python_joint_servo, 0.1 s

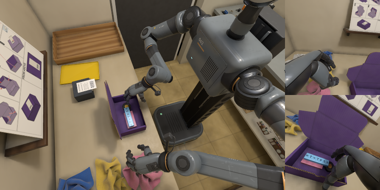R joints 36 41 -70 131 9 -96 100, 446 -17 114, 4 14 -99, 98 -22 0, 80, tips 17 -2 124, 28 93 126, 6 94 125, -17 94 121. L joints 70 110 -101 131 12 -11 134, 527 258 224, 20 -62 -76, -95 -31 0, 29, tips 17 -24 124, 26 -69 125, 6 -70 125, -15 -69 121. Torso joints 678. Base. Camera 546 345 857, -17 -46 -87, -95 29 4
right.servo_j([0.634, 0.714, -1.216, 2.283, 0.162, -1.667, 1.737])
right.gripper.move(0.080)
right.move_thumb(0.017, -0.002, 0.124)
right.move_index(0.028, 0.093, 0.126)
right.move_middle(0.006, 0.094, 0.125)
right.move_ring(-0.017, 0.094, 0.121)
left.servo_j([1.218, 1.917, -1.764, 2.294, 0.213, -0.192, 2.344])
left.gripper.move(0.029)
left.move_thumb(0.017, -0.024, 0.124)
left.move_index(0.026, -0.069, 0.125)
left.move_middle(0.006, -0.070, 0.125)
left.move_ring(-0.015, -0.069, 0.121)
torso.move(0.678)
base.move(0.000, 0.000, 0.000)

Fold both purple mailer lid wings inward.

right.servo_j([0.492, 0.941, -1.114, 2.417, 0.144, -1.440, 1.778])
right.gripper.move(0.067)
right.move_thumb(0.017, 0.002, 0.123)
right.move_index(0.027, 0.085, 0.125)
right.move_middle(0.006, 0.083, 0.125)
right.move_ring(-0.016, 0.082, 0.121)
left.servo_j([1.217, 1.917, -1.765, 2.292, 0.211, -0.189, 2.346])
left.move_index(0.026, -0.070, 0.125)
